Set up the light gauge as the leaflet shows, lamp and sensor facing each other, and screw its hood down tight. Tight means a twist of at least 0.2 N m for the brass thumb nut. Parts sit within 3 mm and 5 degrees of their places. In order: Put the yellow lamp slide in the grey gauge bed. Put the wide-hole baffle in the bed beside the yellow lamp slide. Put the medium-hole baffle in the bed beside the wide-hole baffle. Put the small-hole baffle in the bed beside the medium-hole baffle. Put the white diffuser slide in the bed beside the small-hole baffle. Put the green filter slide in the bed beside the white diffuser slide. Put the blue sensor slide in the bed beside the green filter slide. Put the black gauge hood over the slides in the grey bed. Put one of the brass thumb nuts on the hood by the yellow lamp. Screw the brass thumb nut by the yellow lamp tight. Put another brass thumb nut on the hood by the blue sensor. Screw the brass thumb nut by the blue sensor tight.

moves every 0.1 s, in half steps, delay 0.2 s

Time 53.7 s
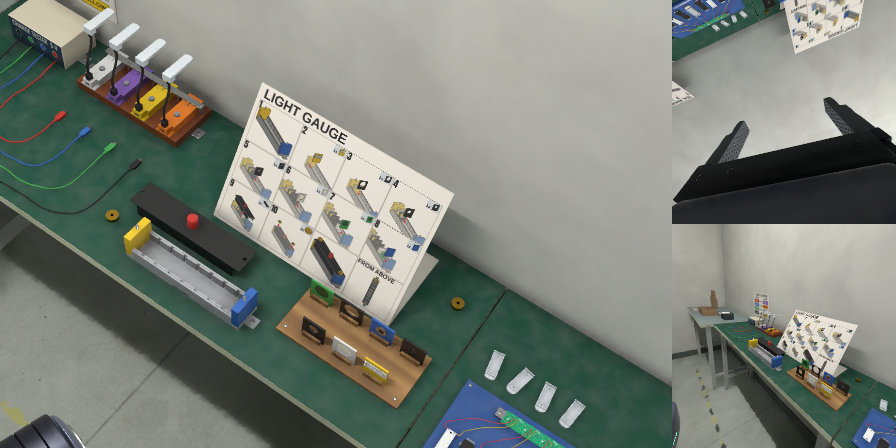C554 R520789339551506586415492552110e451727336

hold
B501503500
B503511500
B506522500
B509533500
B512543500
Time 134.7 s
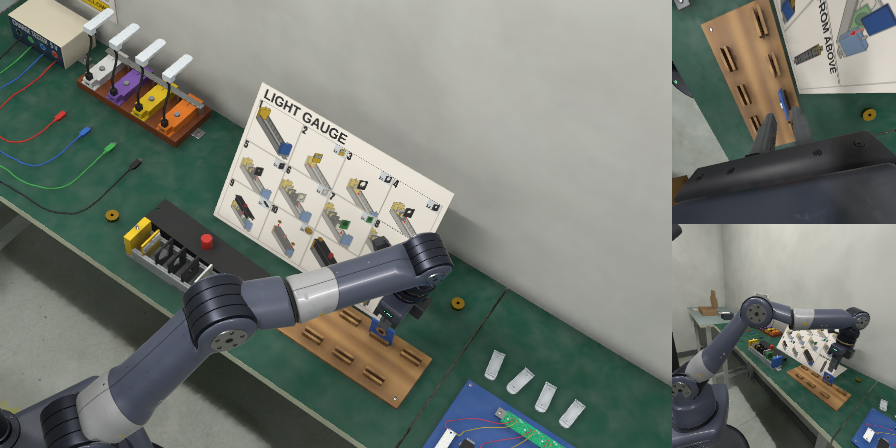C554 R562860461488599509558500581024e489802427

R498498498
hold
hold
hold
hold
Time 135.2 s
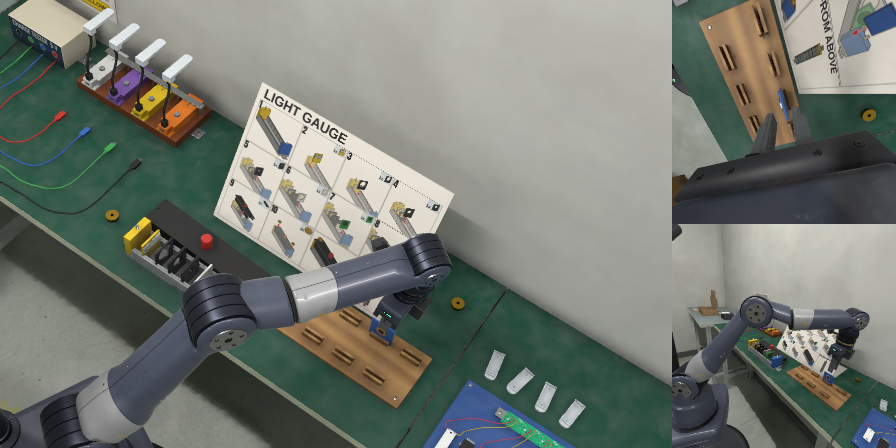C554 R562860461489599509558499581024e489801427

R496498498
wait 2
R498498500
hold
R498502500
R496518500
R494536501
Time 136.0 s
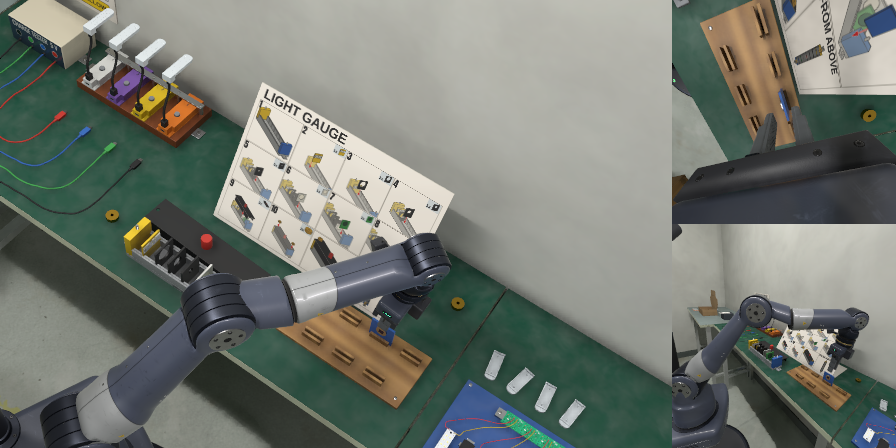C554 R561860461489599509558499581024e488801427

R492544501
R492540501
R494530501
R496522502
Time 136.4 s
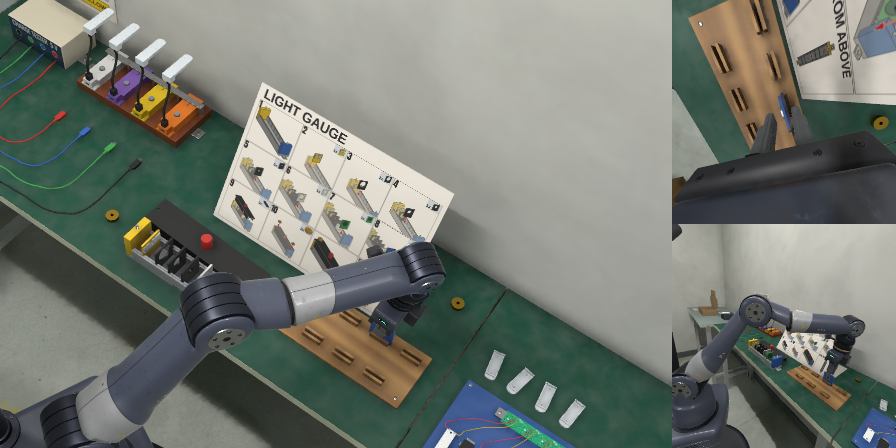C554 R560868462489599509558499581024e488801427

R498510500
hold
hold
R498500498500500500476
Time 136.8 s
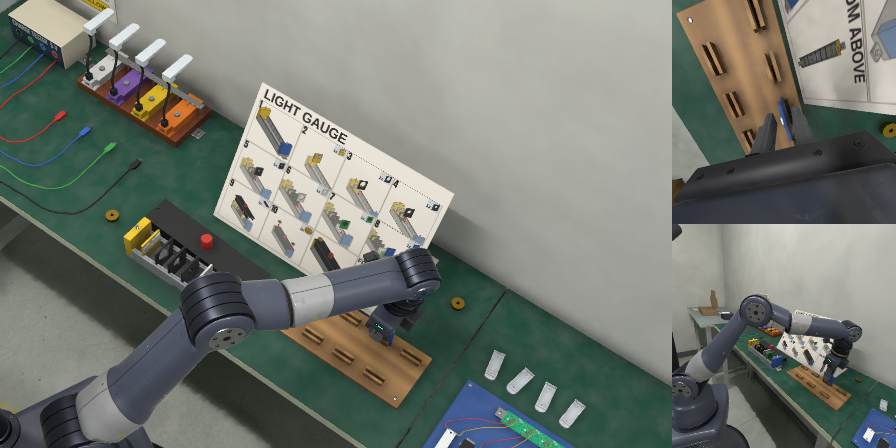C554 R560872462489599509558499581024e488801427

hold
hold
hold
hold
hold
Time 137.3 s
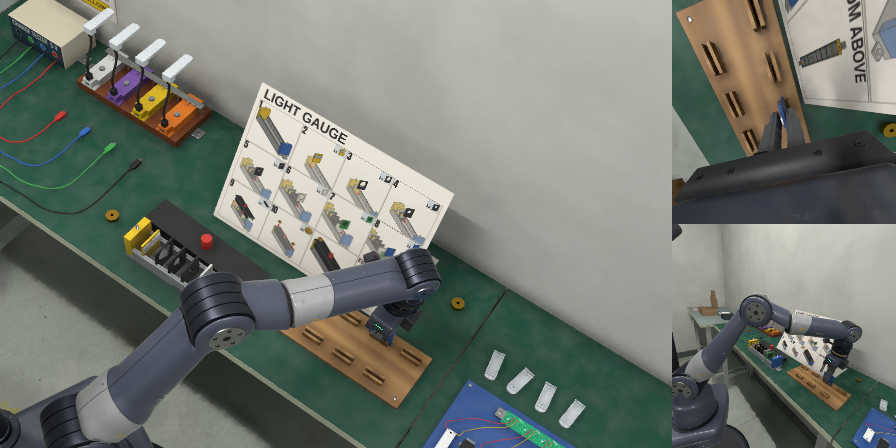C554 R560872462489599509558499581007e488801427

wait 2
R500474498
R500448500500502500500
R496434500500514500500
R492432501500526500500
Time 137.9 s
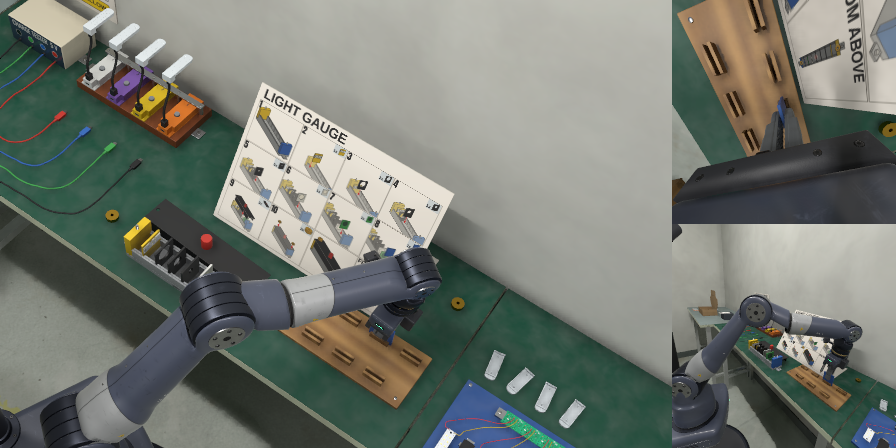C554 R560870462489599509558499581006e488801427

R480434502500534500500
R465446506500536500500
R449464511500536500500
R438482513500536500500
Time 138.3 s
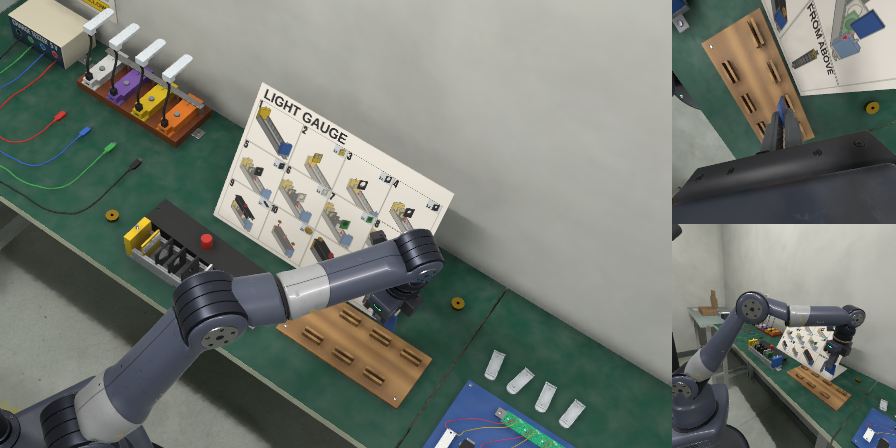C554 R557855463491599511574499568006e482796426

R432492513500536500500
R430498513500536502500
R430500513500536502500
R432498513500536500500
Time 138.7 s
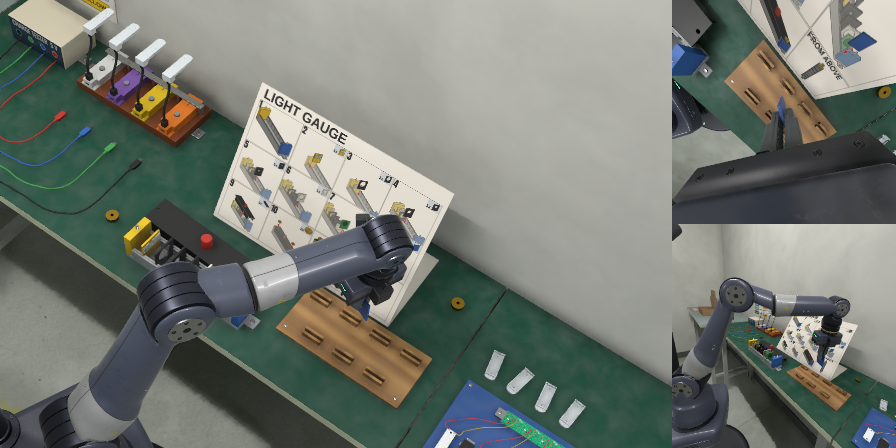C554 R546851465494599513588499548006e472790424

R432498513500534500500
R432498511500534500500
R432498513500536502500
R432498513500536502500
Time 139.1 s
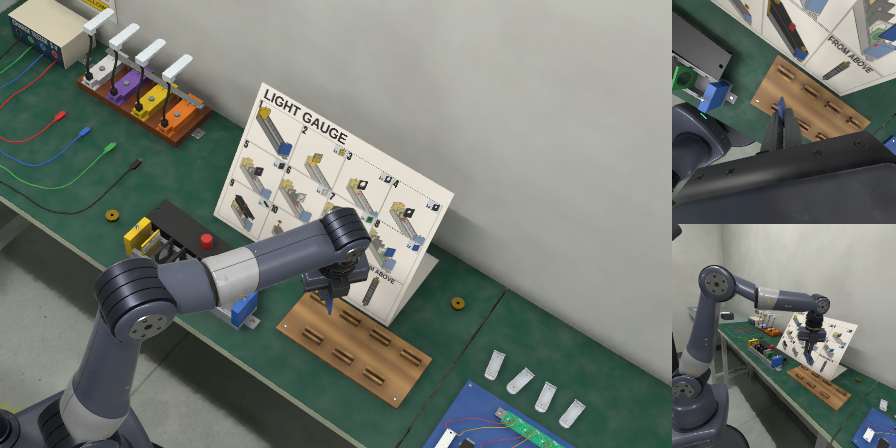C554 R529852469497599514598500520006e455783420

R432500513500536500500
R432498511502536500500
R432498511502536500500
R432498513500536502500
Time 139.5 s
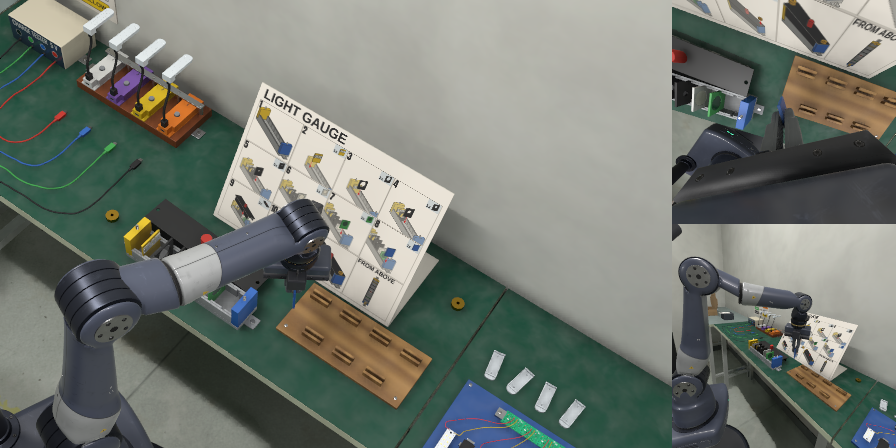C554 R516852471500599514600500496006e447781417

R434500513500536502500
R434502511502536500500
R436512511502536500500
R443522510500536502500
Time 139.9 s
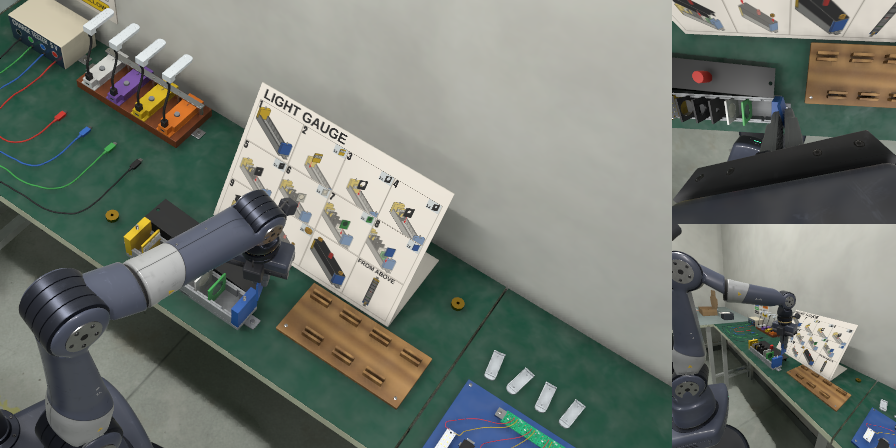C554 R502851474504599513595500469006e437779411

R465538506500530502500
R486546502502520500500
R496540500502510500500
R498526498500504500500
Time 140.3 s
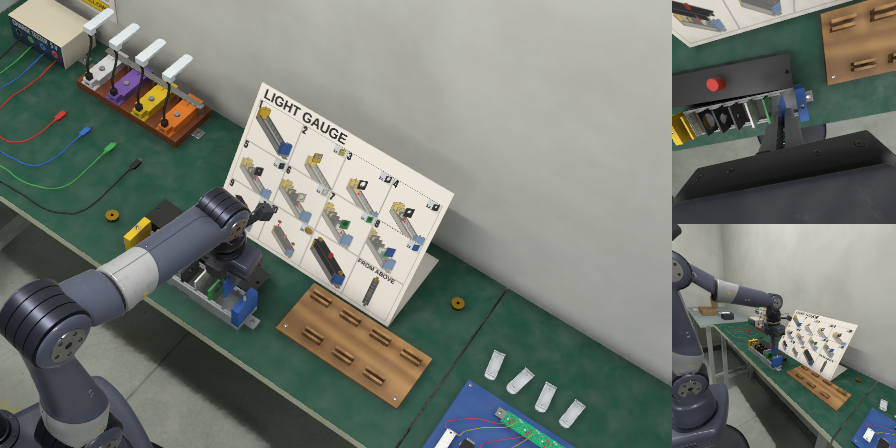C554 R490858477507599512583501445006e432779407

R500512498
hold
hold
hold
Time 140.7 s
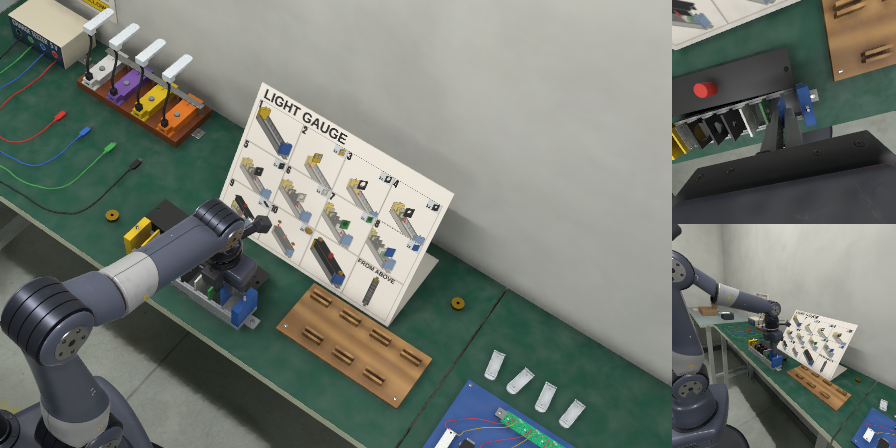C554 R490863477507599512581501442006e433779408

hold
hold
hold
R502500500
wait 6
R502506498500500502500
R502512500
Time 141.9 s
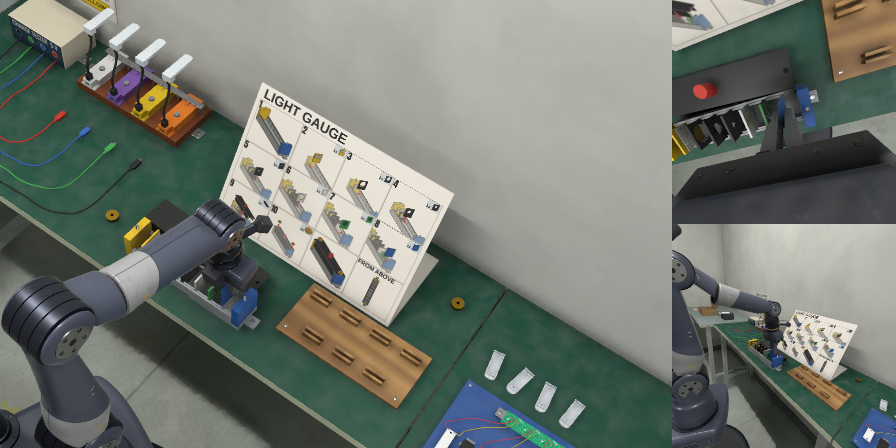C554 R490863477507599512582501442006e433779408

R502514500502500502500
R500514500
R498516498
R498516498
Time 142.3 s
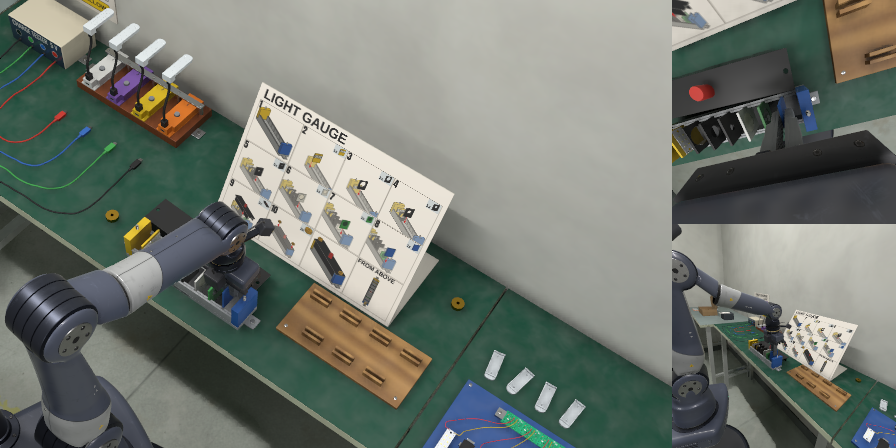C554 R490865477506599512581502442006e434779409

R500518498
R500518500
R500516500
R500510498
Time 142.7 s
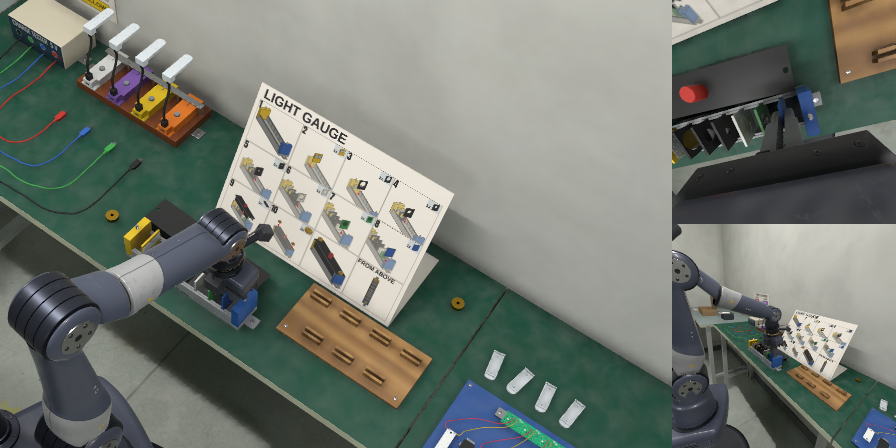C554 R490870477506599513581502442006e435779411

R500504498
hold
hold
R500500500500500500510
hold
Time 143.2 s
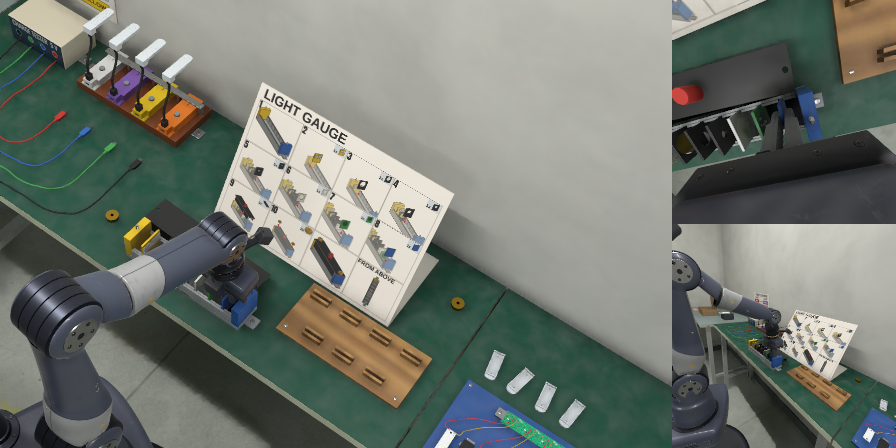C554 R490871477506599513581502442006e436779411

hold
hold
hold
hold
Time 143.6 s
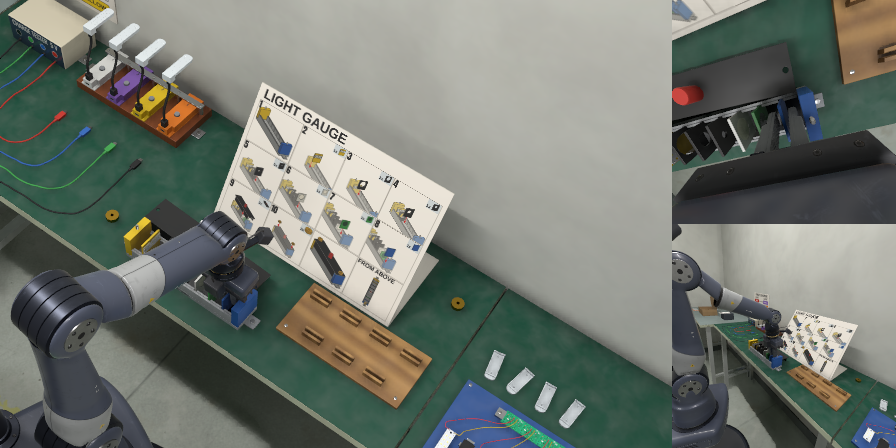C554 R490871477506599513581502442016e436779411

hold
hold
R500474498
R500446500500500498500
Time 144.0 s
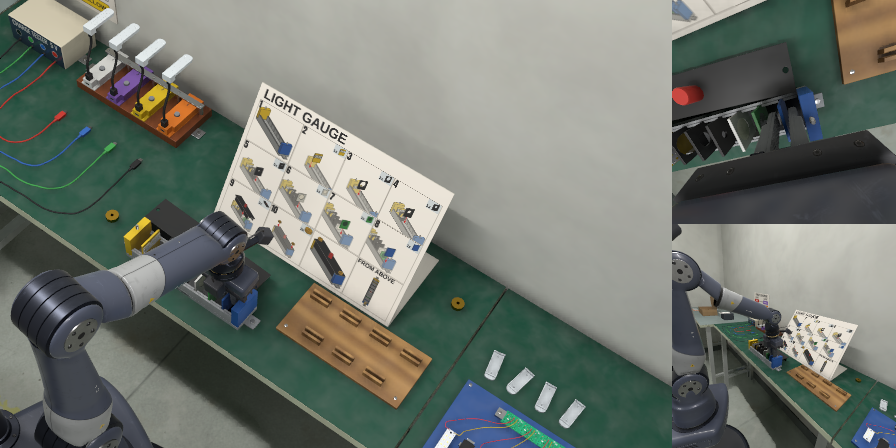C554 R490871477506599513581502442016e436779411

R491430511509502493500
R477432528517504488500
R457454546524504482500
R443480560528504479529
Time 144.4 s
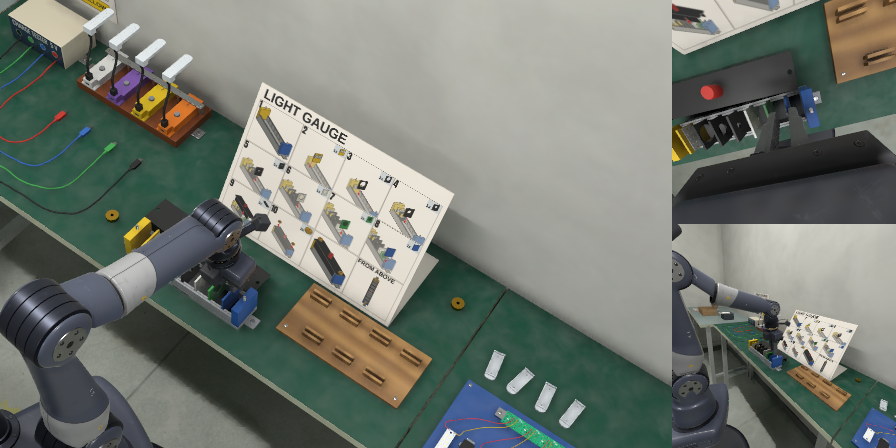C554 R489860479510598517581502441016e432779407

R439494566529504477500
R441498564528504479500
R458506556524504482500
R475514546520504486500
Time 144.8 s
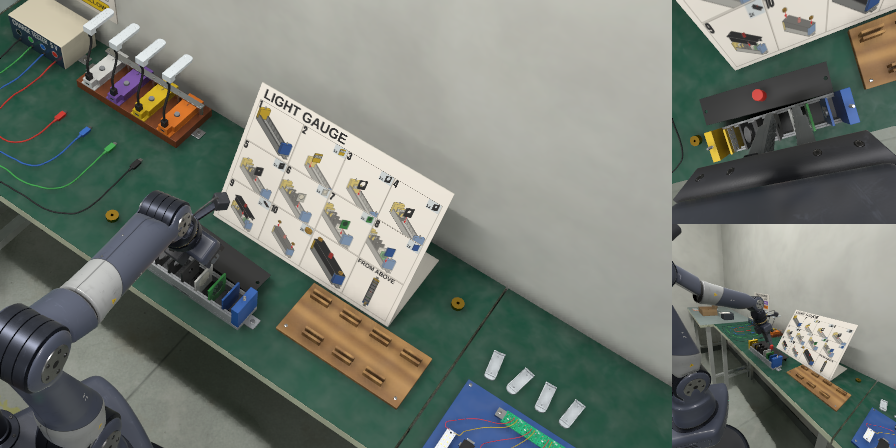C554 R475856493528589537579501439035e428779397

R493518531513502489500
R502516516509500493500
R503510506
hold
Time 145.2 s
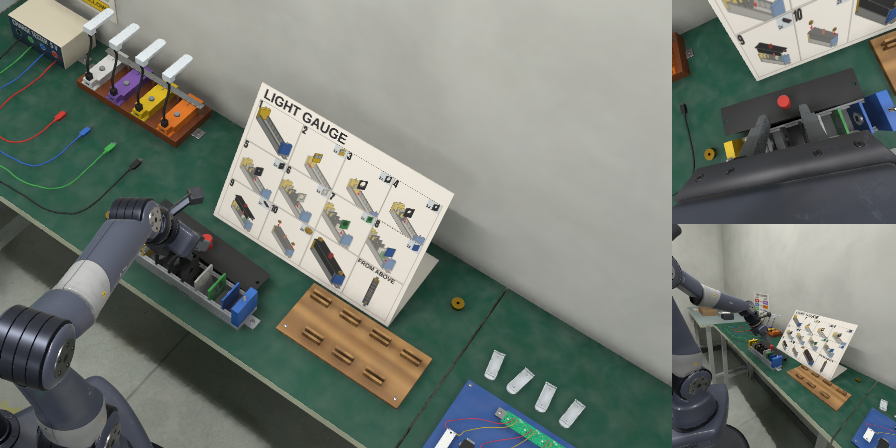C554 R472859500536582544578500437045e429779398

R500500498502500500500
hold
hold
hold
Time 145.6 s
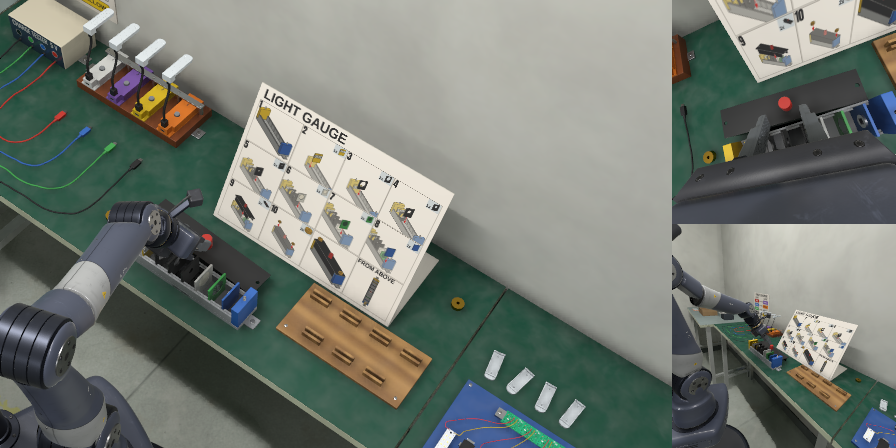C554 R472860501536581546578501437045e429779399

R509516509
R518534516
R520540518
R518534518
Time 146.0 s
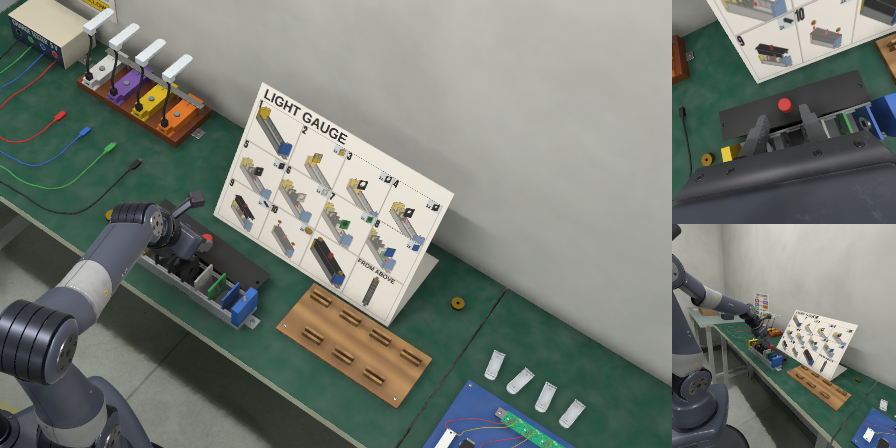C554 R474863503536581546578501437045e431779403

R515528514500498500500
R509520509
R506508503502500500500
R502502500
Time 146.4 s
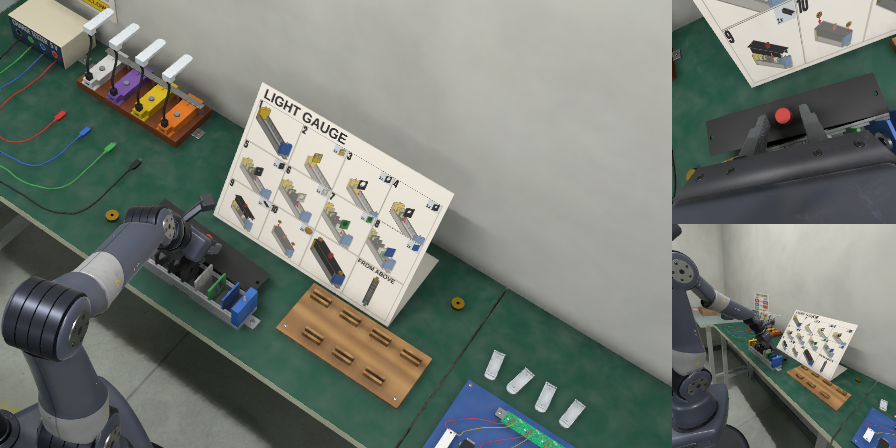C554 R477869506536581546578501438045e433779409

hold
R500498500500500500460
R500498498500500500460
R500500498500500500460
R500500498500500500464
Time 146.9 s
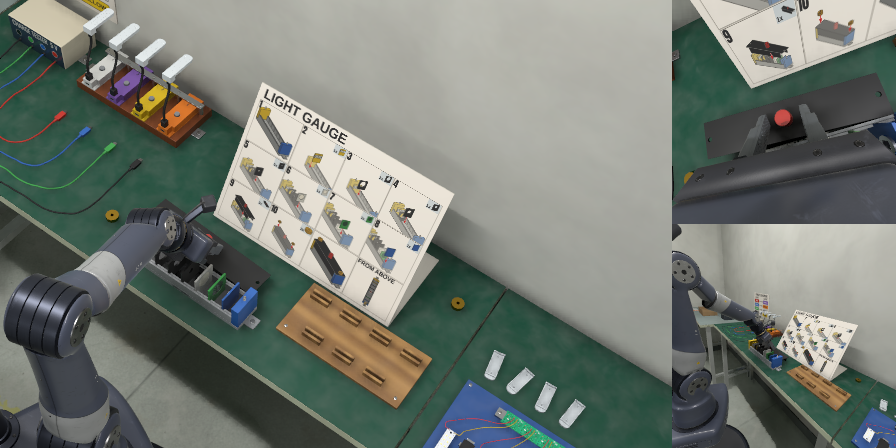C554 R478870506536581546578501437045e433779410

hold
hold
hold
hold
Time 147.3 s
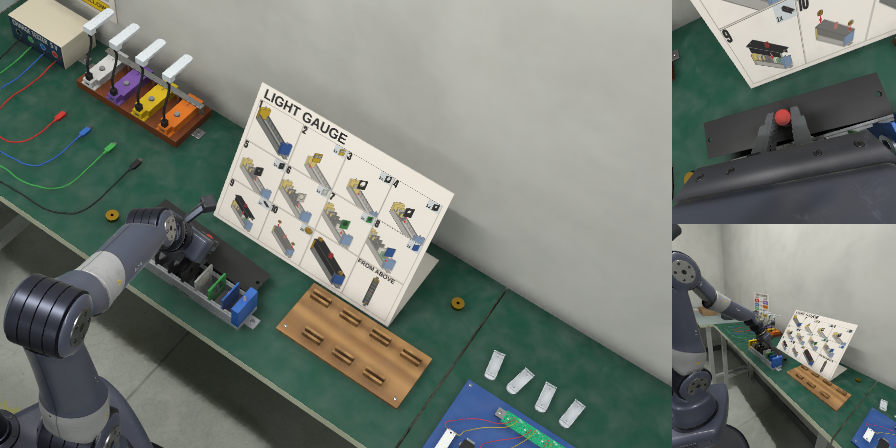C554 R478870506536581546578501437021e433779410

R504478502
R507456507
R509438511
R509430509
R501426494496498504500
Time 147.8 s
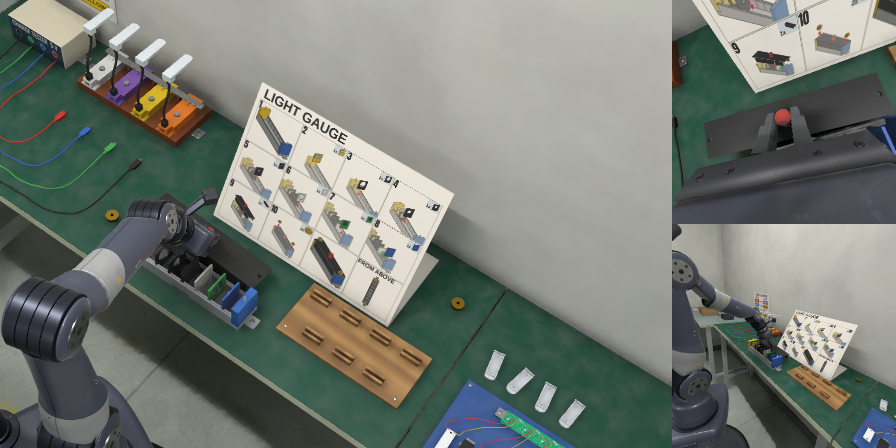C554 R479862508536581546578501437021e432779408

R493432473491496505500
R481458452489494507500
R473486437491494507500
R474502439491496505500
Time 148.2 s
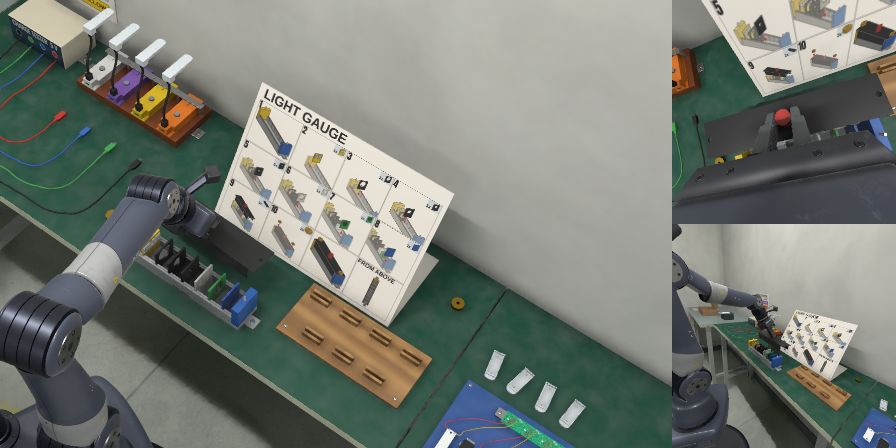C554 R478849504532584544579501439021e430779403

R479510451493498505500
R489516473496498504500
R497516490
R500510498
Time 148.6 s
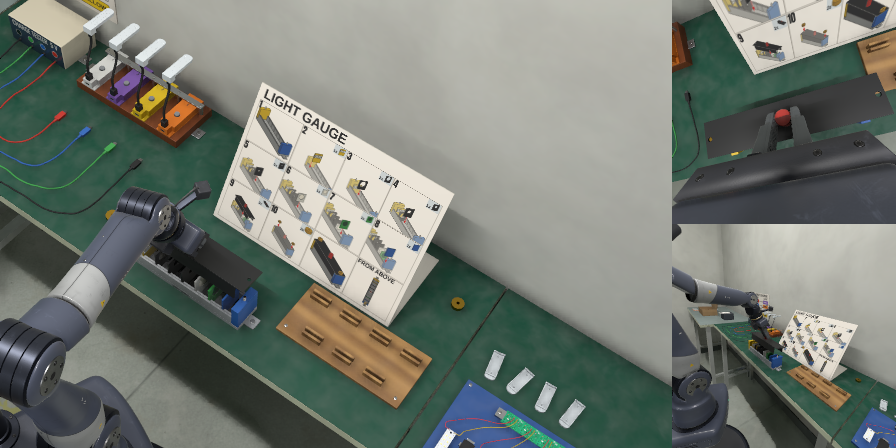C554 R472851493527588540581501442021e426780392

hold
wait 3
R498504498
R496508496
R498510496
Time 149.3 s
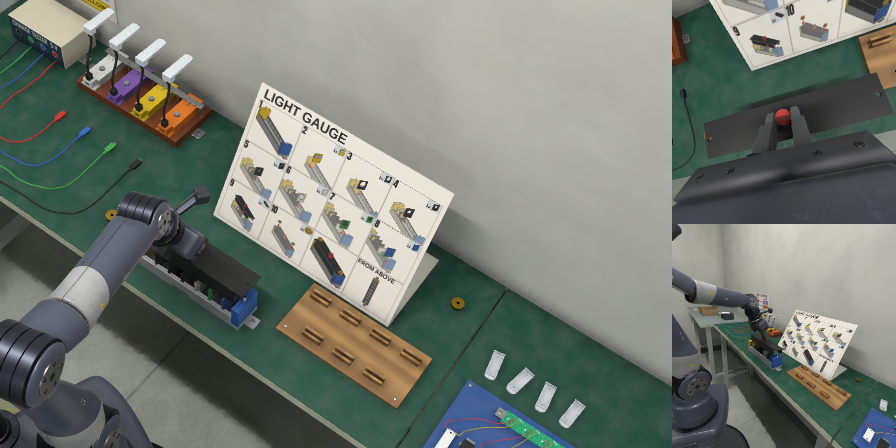C554 R472852492527588539581501442021e426780393

R500508496
R498506496
R497504494
R496506496
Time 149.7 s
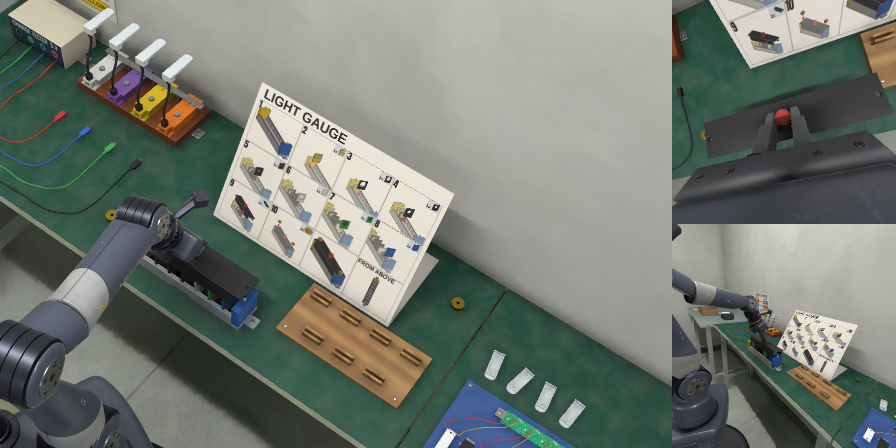C554 R472854492527588539581501442021e426780392

R498510498502500500500
R500512498504500496500
R500508496509500495500
R498506496511500493500
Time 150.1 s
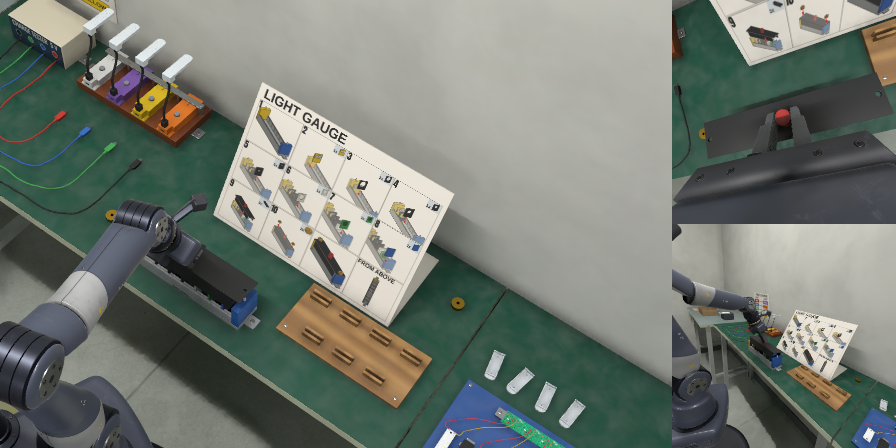C554 R471856491527588540581501442021e426780392

R498506496511500493500
R498504498509500495500
R498502498507500495500
hold
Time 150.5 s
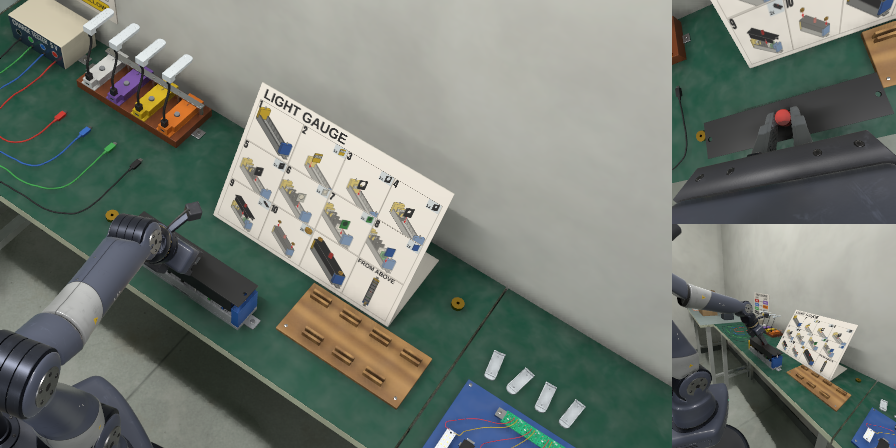C554 R471858491531583546581501442021e425781389

hold
hold
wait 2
R502502498
R502504498
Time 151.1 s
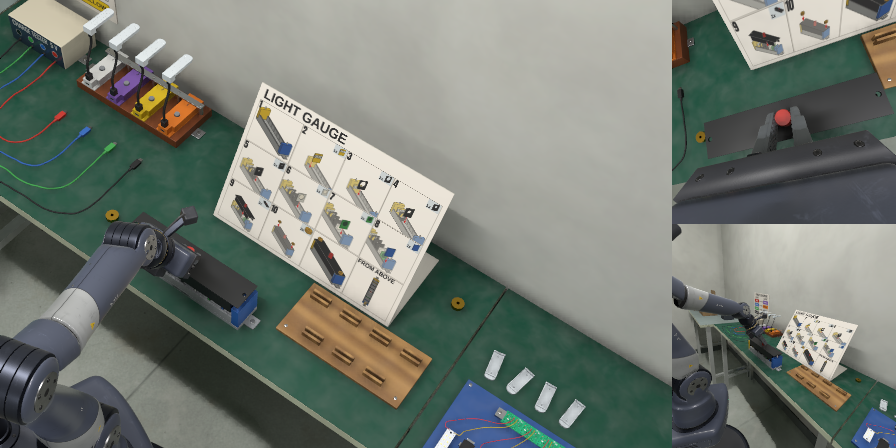C554 R471858491533581548581501442021e425781387

R502506498
R502506498502502500500
R500508500
R500510500500500500500
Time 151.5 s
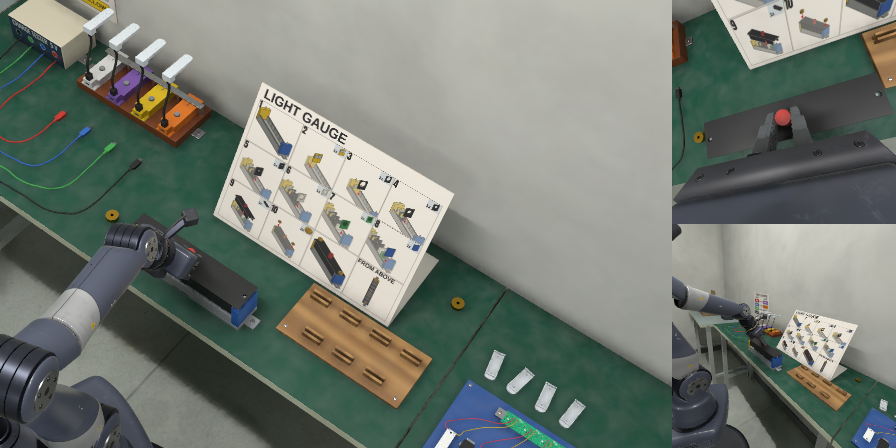C554 R471859490533581548581501442021e425781388

R500510500
R500508498
hold
hold
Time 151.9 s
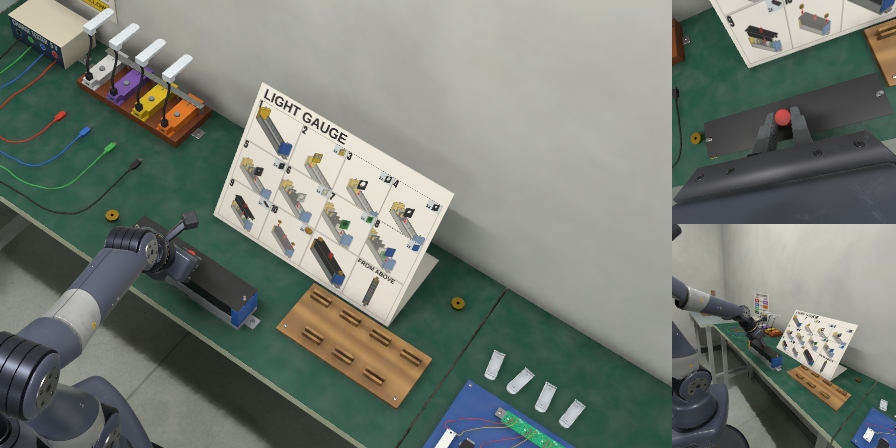C554 R471862491534581548581501441021e425781389

hold
R502500500500500500519
hold
hold
R500500498
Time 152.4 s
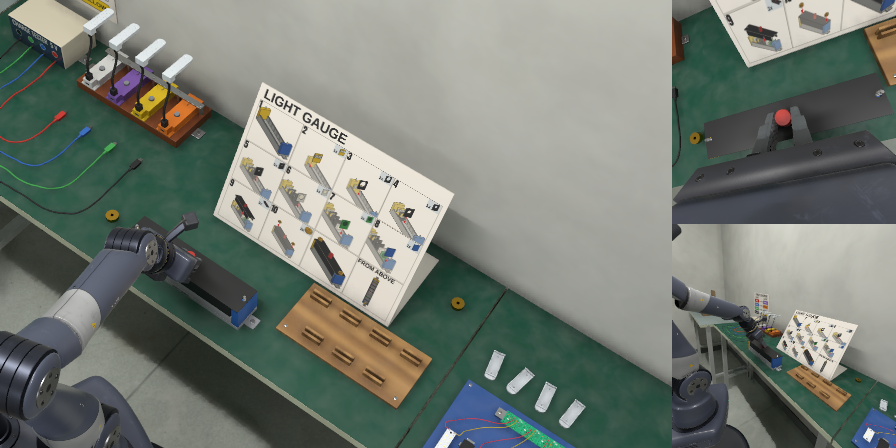C554 R471862490534581548581501441026e425781389

hold
hold
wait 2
R500474500498496500500
R496452504496492502500
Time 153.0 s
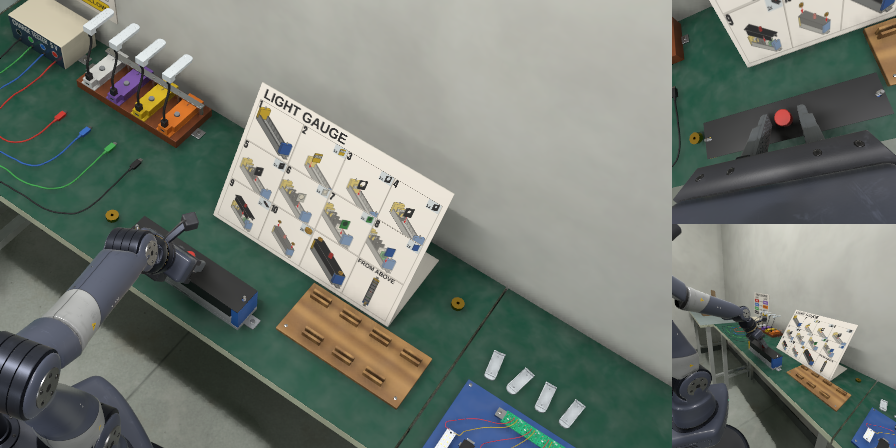C554 R471862490534581548581501441040e425781389

R482452514493482505500
R467466529489472507500
R456484538487468507500
R451496541485468506508
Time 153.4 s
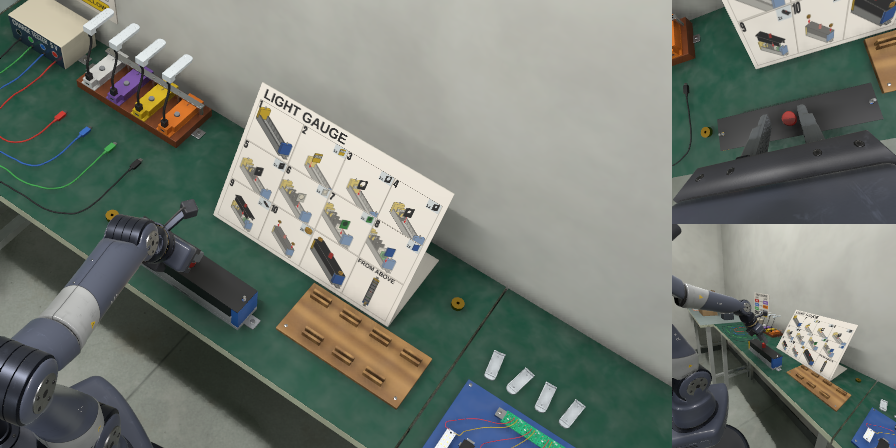C554 R468853493527584548586501450040e425781389

R449502541485466506500
R449502541485466506500
R449500541485466504500
R451500541484466502500
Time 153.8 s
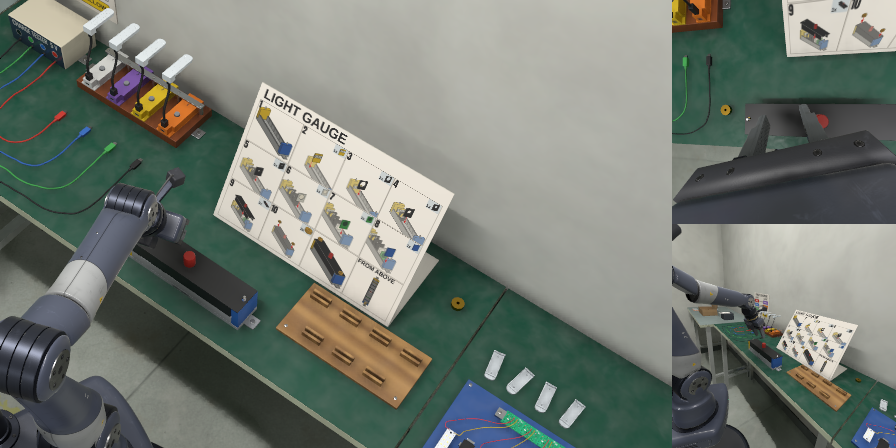C554 R457853501512589543596501473048e430779398

R452502539484466502500
R452502539486468502500
R452500539486468500500
R454500537484468498500
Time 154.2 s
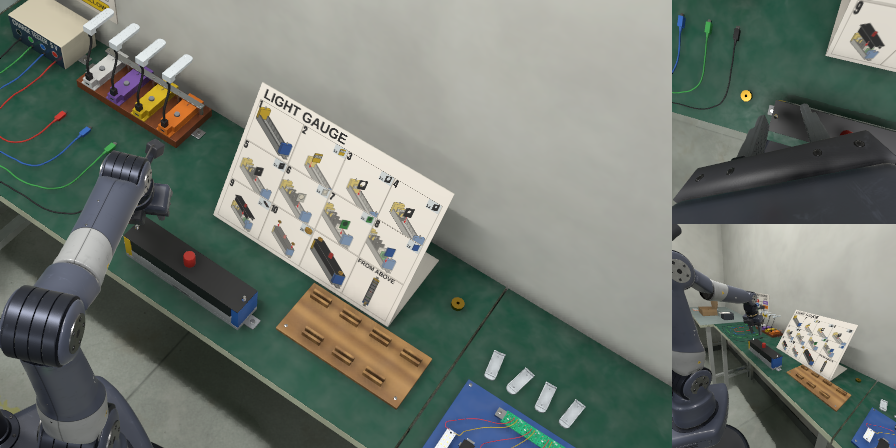C554 R448853509502594535600500495048e432779408

R456502538484466498500
R456506538486466499500
R458518536486466497500
R463530530487466495500
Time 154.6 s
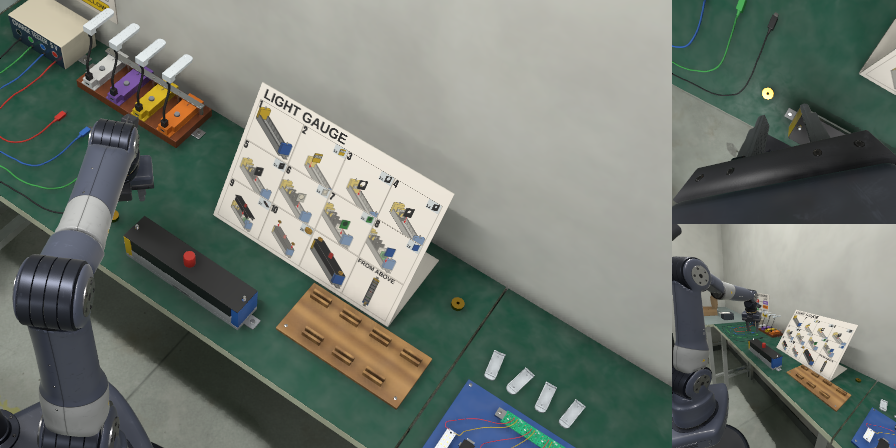C554 R436853519495598521597500523048e433781425

R476544520487468495500
R489554507487468495500
R498556500489468493500
R500552496489472493500
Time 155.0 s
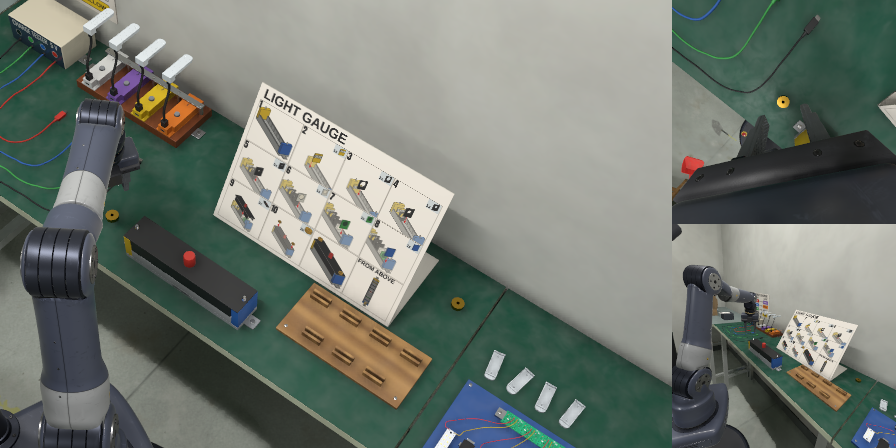C554 R429861525495599509589500546048e432784438

R500540496493480493500
R502528496494486495500
R502512496498492498500
hold
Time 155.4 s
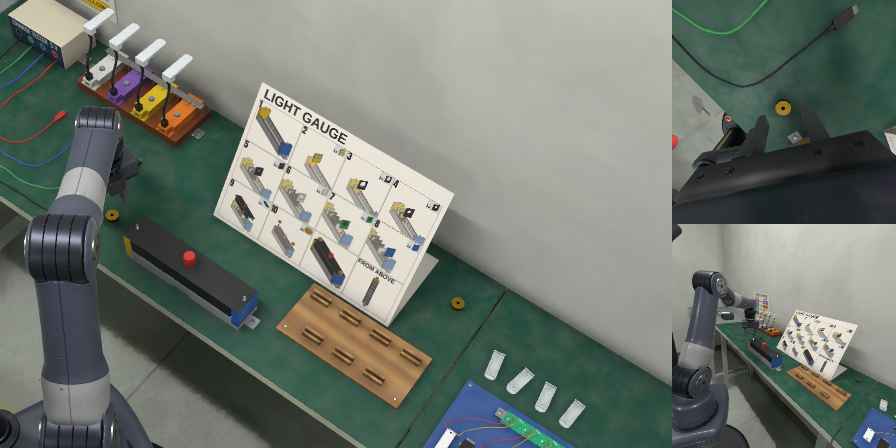C554 R429871525499600502579500561048e431786443

hold
hold
hold
R500516498
R498534498
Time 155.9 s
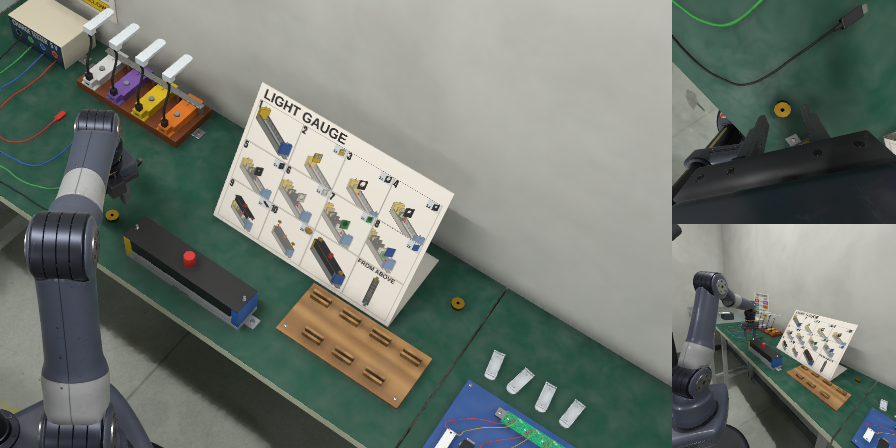C554 R429873524500600501577500564048e431787444

R498536498
R498524496500498500500
R500512496
hold
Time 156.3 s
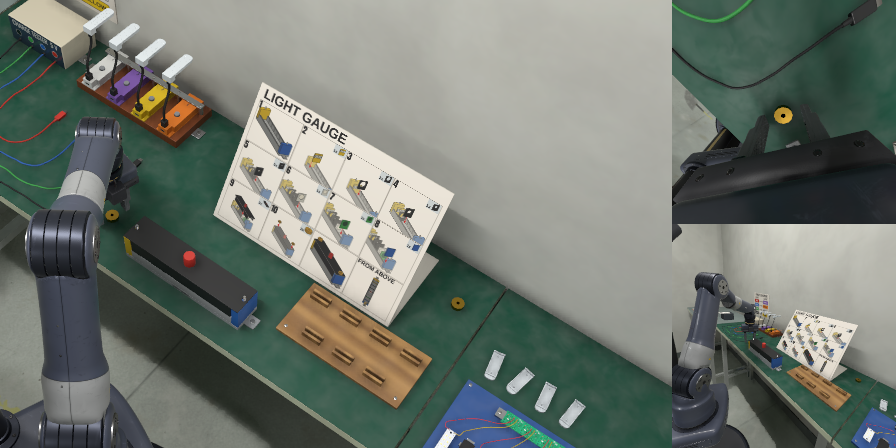C554 R429878524500600501577500564048e431787445

hold
R500498500500500500460
R500498500500500500460
R500498498500500500460
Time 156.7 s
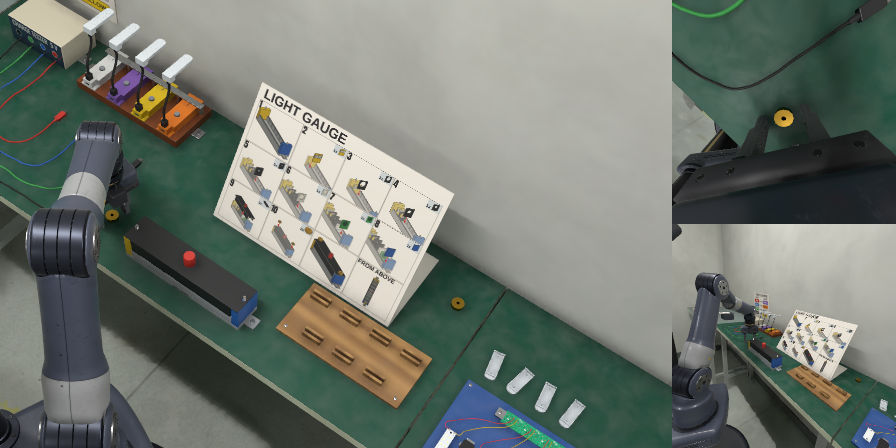C554 R429880524500600500576500565046e431788446

R500498498500500500463
hold
hold
hold
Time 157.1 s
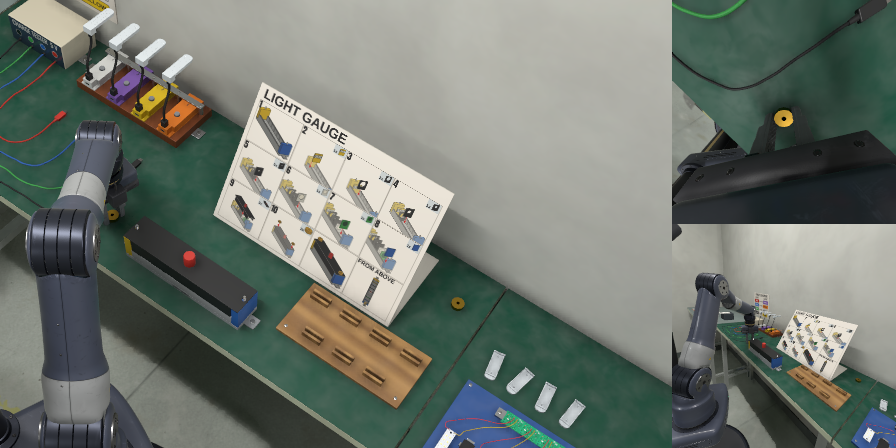C554 R429880524500600500576500565024e431788446

hold
R500474498500494500500
R500448498500488500500
R502426496502478500500
R507420493500468500500
R518424480500464500500
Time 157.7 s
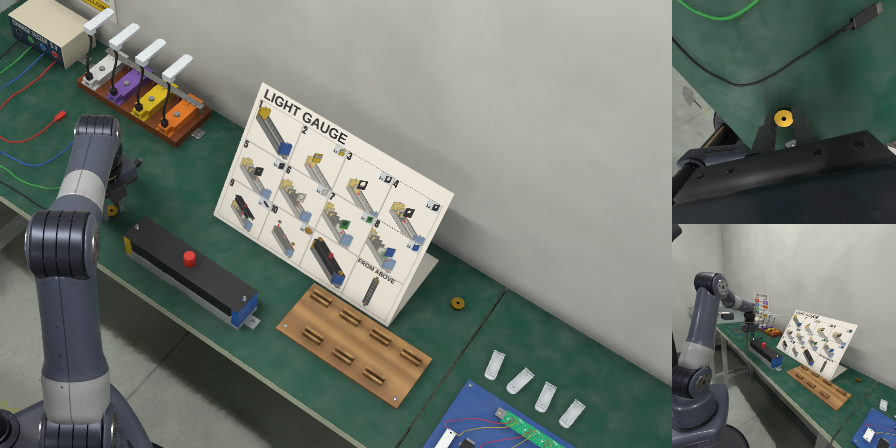C554 R429873524500600500572500569024e431786442

R534438465500464500500
R548460451500464500500
R552484443498466500500
R548498447500472500500
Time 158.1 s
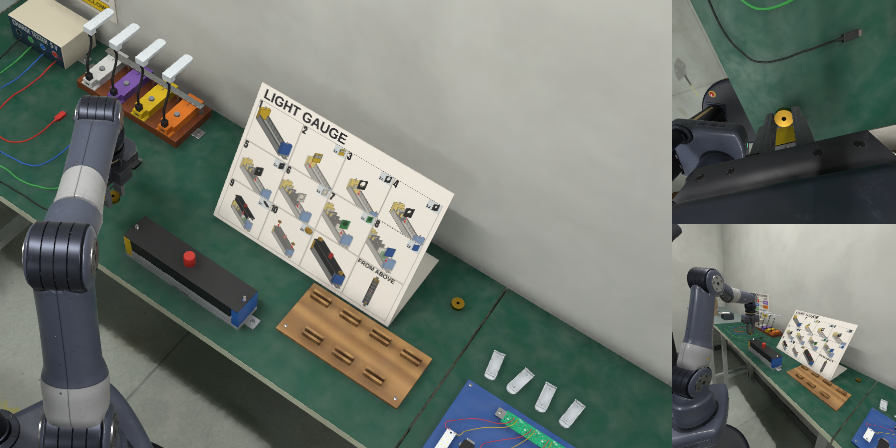C554 R434858519499600501551499586024e433783433

R539502458500478500500
R525506473500484498500
R512510485498492498500
R505508494
